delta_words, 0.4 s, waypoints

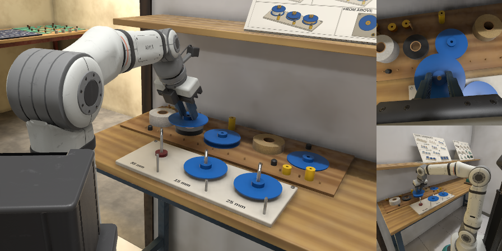R 10 327 881, 30 87 40, 80 0 -59, 29. Base. Camera 438, 1 38 92, 100 -3 0

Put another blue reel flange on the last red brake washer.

R left 62 up 4 near 39 cw 5 close 11 B500500500
